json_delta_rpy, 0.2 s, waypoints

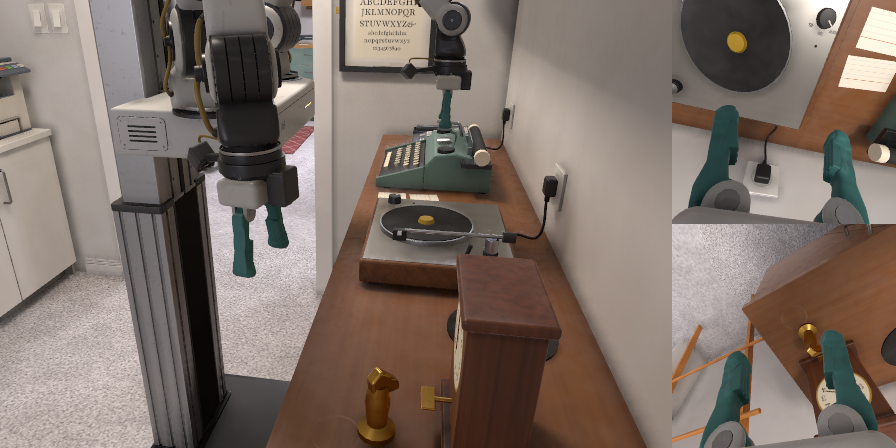R 234 -489 244, 5 0 -100, 22 97 1, 60. L 444 128 271, 0 0 -100, 0 100 0, 72. Camera 404 -990 502, -16 90 -40, 99 17 0

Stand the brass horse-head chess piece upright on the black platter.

{"right": {"position": {"x": 12.4, "y": -4.7, "z": -6.8}, "rotation": {"roll": 2.9, "pitch": -3.2, "yaw": -17.5}}, "left": {"position": {"x": -25.8, "y": 76.2, "z": -0.1}, "rotation": {"roll": 0.0, "pitch": 0.1, "yaw": 0.0}}}
